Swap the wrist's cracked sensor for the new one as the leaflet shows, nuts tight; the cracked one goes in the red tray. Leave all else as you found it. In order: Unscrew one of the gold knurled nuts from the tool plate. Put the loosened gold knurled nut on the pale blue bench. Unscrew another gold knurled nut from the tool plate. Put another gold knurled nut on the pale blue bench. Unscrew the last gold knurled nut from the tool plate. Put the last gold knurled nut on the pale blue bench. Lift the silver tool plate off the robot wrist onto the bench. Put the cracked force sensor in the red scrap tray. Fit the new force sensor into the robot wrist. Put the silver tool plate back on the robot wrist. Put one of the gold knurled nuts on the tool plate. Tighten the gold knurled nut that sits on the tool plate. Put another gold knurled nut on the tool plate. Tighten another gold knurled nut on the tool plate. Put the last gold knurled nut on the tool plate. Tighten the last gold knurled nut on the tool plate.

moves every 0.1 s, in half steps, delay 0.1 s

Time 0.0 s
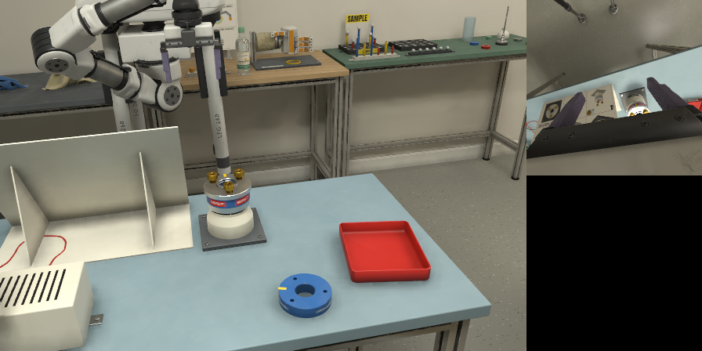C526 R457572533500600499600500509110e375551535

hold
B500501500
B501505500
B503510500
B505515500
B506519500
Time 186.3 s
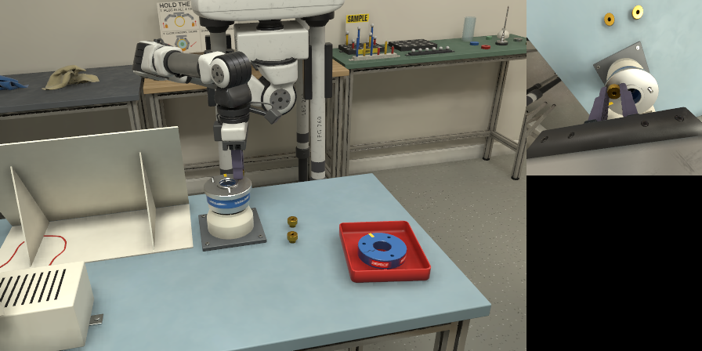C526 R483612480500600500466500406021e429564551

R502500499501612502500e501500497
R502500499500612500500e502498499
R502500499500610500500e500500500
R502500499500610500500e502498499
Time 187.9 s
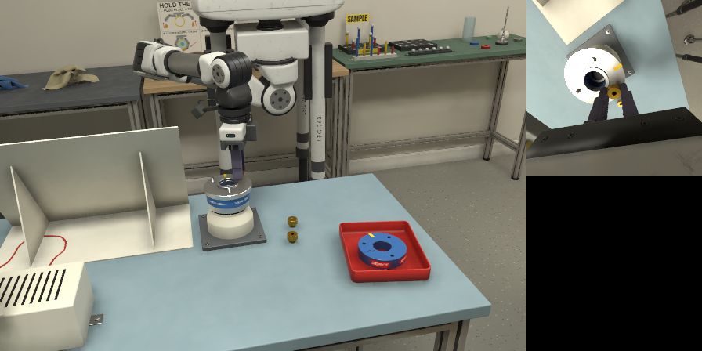C526 R484612480500600500533500594022e430561551

hold
hold
hold
R500500500500514500500
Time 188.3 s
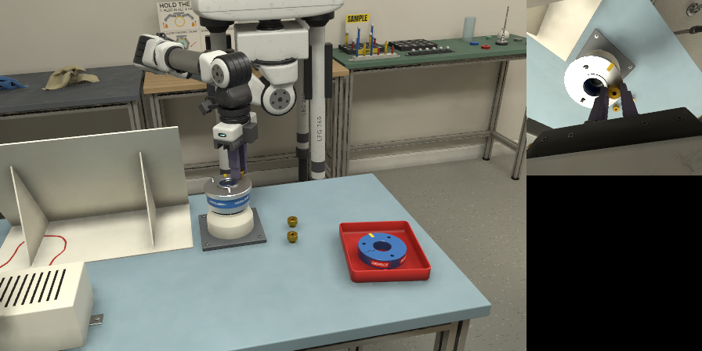C526 R484612480500600500545500590021e430559552

R500500500500524500500e498508497
R500500500501520502500
hold
hold
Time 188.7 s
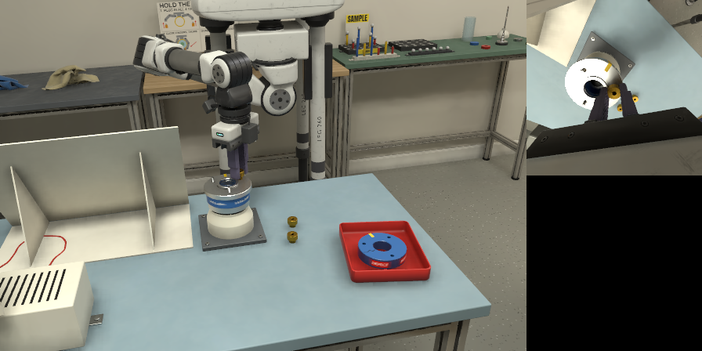C526 R484612480500600500555500584020e430560552

R500500500500502500522
hold
hold
hold
hold
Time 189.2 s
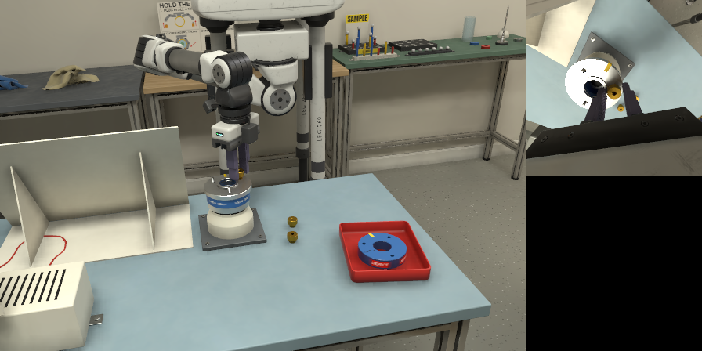C526 R484612480500600500555500583042e430560552

hold
hold
hold
R500484500
R502470499500496500500
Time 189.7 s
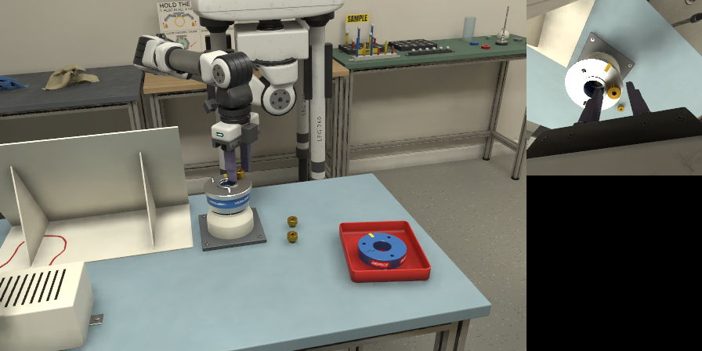C526 R484611480500600500555500583042e431559552

R512468497500480500500
R527476494500460500500
R548486493500436500500
R560494490500416500500e512528442
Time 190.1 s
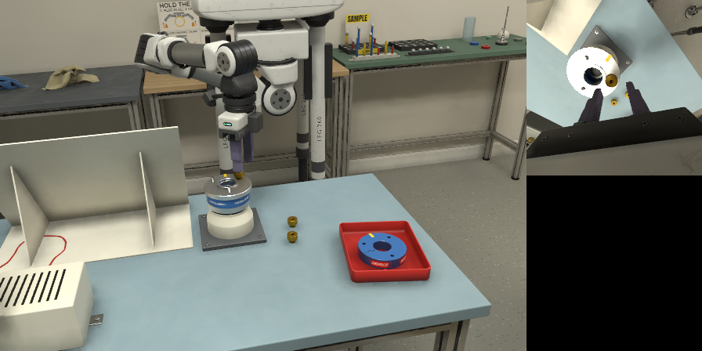C526 R489605479500600500531500595042e432559547

R566500488502406499500
R566504488501402497500
R563510490499402498500
R555516493500402500500
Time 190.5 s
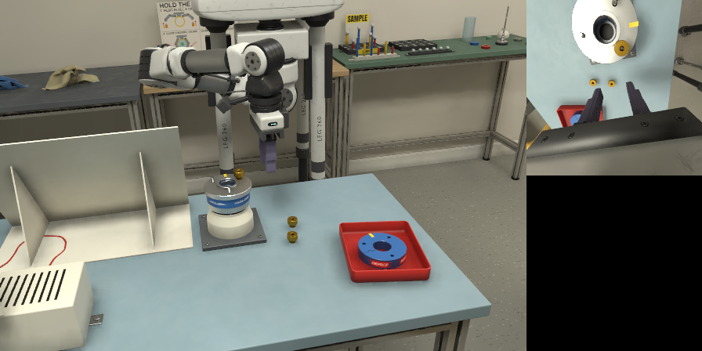C526 R503606476500600500461500592042e436566534

R546524494500402500500
R536532493499402498500e514522470
R527542494499402498500e507524478
R519550497500402500500e503538479
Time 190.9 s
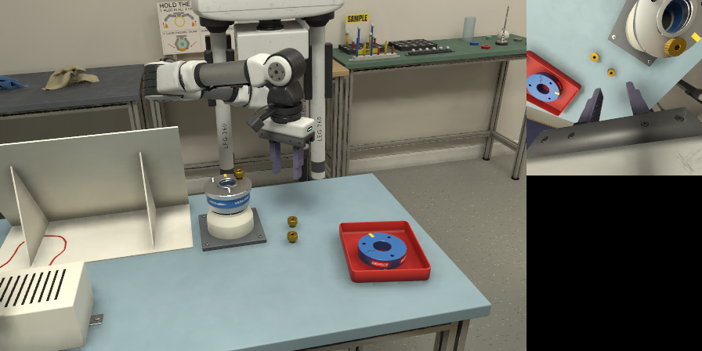C526 R511613475500600500410500544042e439572526

R513560499500402500500e499534487
R504564500500404500500e493526497
R500564500501406497500e492536498
R500562500501410497500
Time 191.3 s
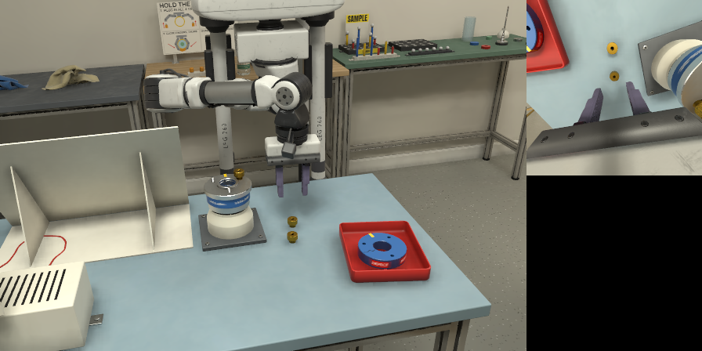C526 R513626475500600500403500475042e439579524

R500552500500426500500
R501538502500444500500
R498522501500470500500
hold
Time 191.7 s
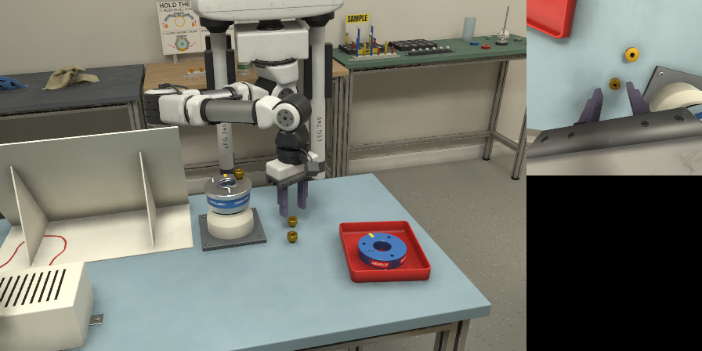C526 R513634475500600500422500438042e438586523

R500500500
R500498500500500500500
hold
hold
R500514500
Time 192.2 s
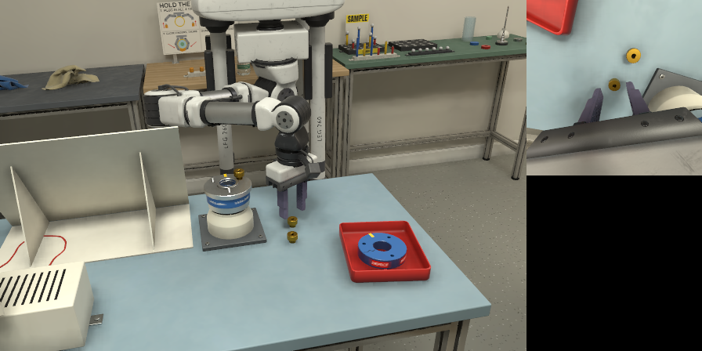C526 R512634475500600500422500438042e438586523

R500528500
R500534500
R500530500
R500518500
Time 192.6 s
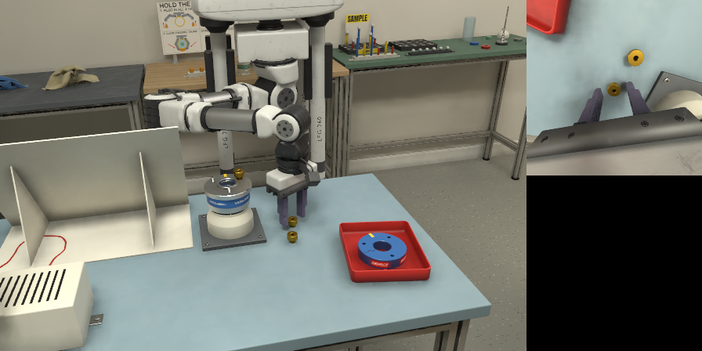C526 R512640475500600500422500438042e438589523

hold
hold
R500500500500500500467
hold
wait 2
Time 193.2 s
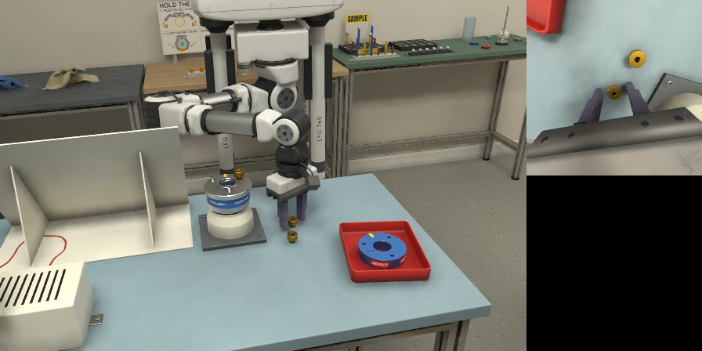C526 R512641475500600500422500438027e438589523

hold
hold
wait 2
R500492500
R500482500500496500500
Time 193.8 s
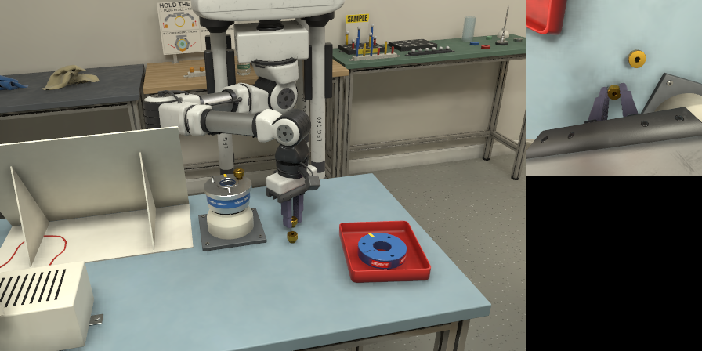C526 R512641475500600500422500438021e438589523

R500470500499478498500
R500458500499454498500
R500440500500430500500
R500428500500414500500e508452502
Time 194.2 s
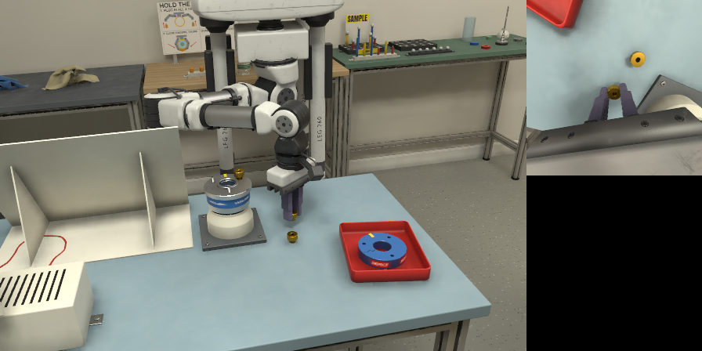C526 R512634475500600500438500421021e438586523

R499422498500404500500e509438506
R497420499500400500500e506436513
R491426497502400499500e505454511
R481436493502400499500e503458515
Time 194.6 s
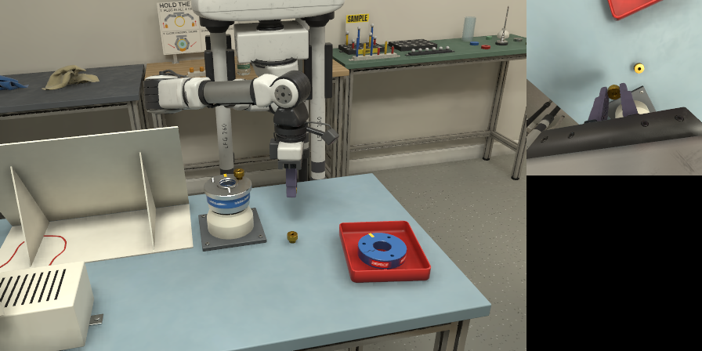C526 R512617474500600499503500400021e439574525

R470448491502400499500e496474517
R462458489500400500500e493476522
R451470484500400500500e487492520
R442478480500400500500e485492524
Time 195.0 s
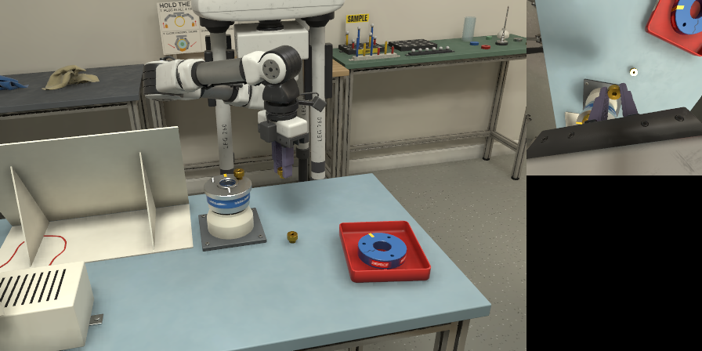C526 R505607473500600500569500428021e438569529

R431488478500400500500e481502526
R424494478500400500500e481500529
R423498476500400500500e481514522
R427502476500406500500e484510520
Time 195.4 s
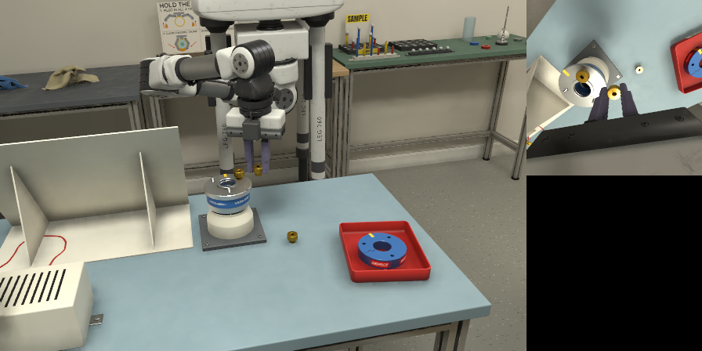C526 R490604468500600500600500492021e434570535

R439512480500424500500e487502520
R458516487500446500500e491502515
R480512494500472500500
R493506497
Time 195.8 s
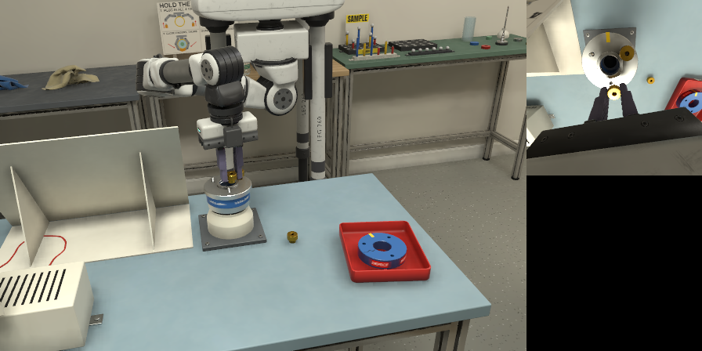C526 R479607465500600501592500540021e432571537

hold
R500500500498500501500
hold
hold
